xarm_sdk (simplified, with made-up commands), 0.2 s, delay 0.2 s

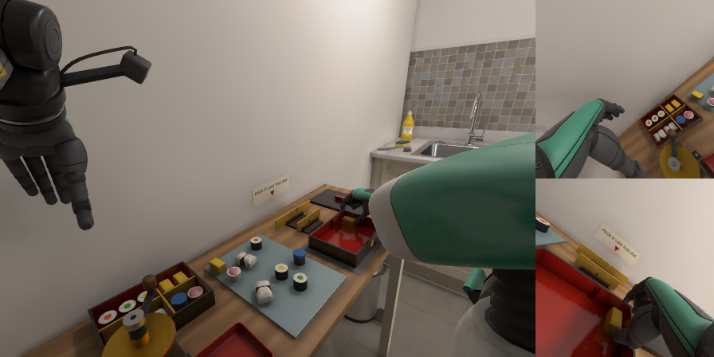R 540 -420 52, 41 3 -91, 91 7 41, 28, tips 15 17 125, 15 77 125, 6 44 74, -10 40 66, -21 39 60. L 541 301 348, 1 0 -100, -100 0 -1, 96, tips 15 12 123, 21 -106 124, 4 -106 125, -13 -107 122, -28 -104 102. Camera 130 309 488, 71 -61 -34, -66 -75 -5
right.set_servo_cartesian([540.0, -419.9, 52.0, 155.8, 0.0, 94.1])
right.set_gripper_position(252)
right.move_thumb(14.9, 16.7, 124.6)
right.move_index(15.1, 76.7, 125.4)
right.move_middle(6.1, 43.5, 73.9)
right.move_ring(-9.6, 40.2, 65.9)
right.move_little(-21.1, 39.3, 59.5)
left.set_servo_cartesian([540.5, 301.0, 348.0, -179.5, 0.1, -90.0])
left.set_gripper_position(850)
left.move_thumb(15.1, 12.0, 123.1)
left.move_index(21.1, -105.7, 124.2)
left.move_middle(4.0, -106.2, 125.3)
left.move_ring(-12.5, -106.9, 121.5)
left.move_little(-28.1, -104.4, 102.2)

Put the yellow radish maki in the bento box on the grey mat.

right.set_servo_cartesian([538.8, -375.6, 79.5, 158.0, 0.0, 91.6])
right.set_gripper_position(251)
right.move_thumb(14.8, 16.9, 124.6)
right.move_index(15.1, 77.2, 125.4)
right.move_middle(6.1, 43.6, 74.0)
right.move_ring(-9.6, 40.8, 65.0)
right.move_little(-21.4, 39.8, 58.9)
left.set_servo_cartesian([540.4, 301.1, 348.1, -179.5, 0.1, -90.0])
